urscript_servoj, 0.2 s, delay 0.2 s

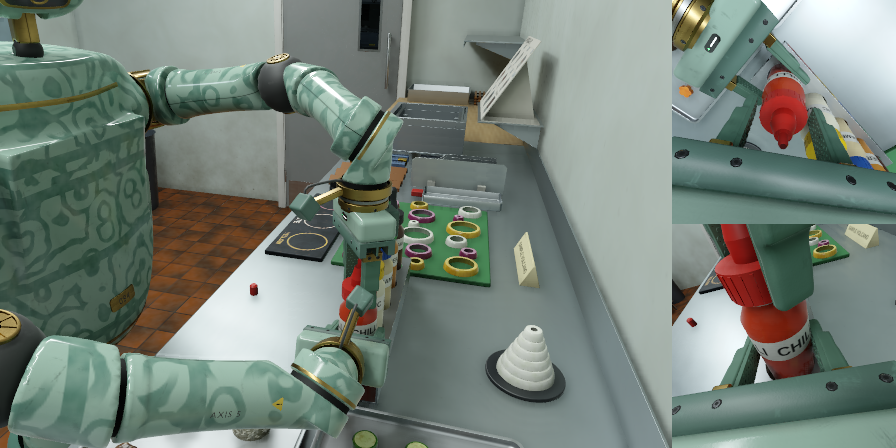R joints 78 30 -96 68 -30 54 -114, 553 -16 967, -1 95 -30, 100 0 0, 52. L joints 108 -2 -105 57 139 -100 119, 553 -19 1042, 0 0 -100, -53 85 0, 57. Torso joints 342. Base. Camera 666 -598 1387, -23 89 -39, 97 26 2
servoj([1.3699, 0.5178, -1.6710, 1.1936, -0.5291, 0.9473, -1.9972]) # right
rq_move(134) # right
servoj([1.8792, -0.0301, -1.8302, 0.9885, 2.4202, -1.7533, 2.0761]) # left
rq_move(122) # left
set_torso([0.342])
set_base([0.000, 0.000, 0.0000])

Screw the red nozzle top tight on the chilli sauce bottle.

servoj([1.3712, 0.5169, -1.6730, 1.1925, -0.5301, 0.9469, -1.9943]) # right
rq_move(146) # right
servoj([1.8784, -0.0308, -1.8282, 0.9859, 2.4203, -1.7542, 2.0740]) # left
rq_move(161) # left
set_base([0.000, 0.000, 0.0001])
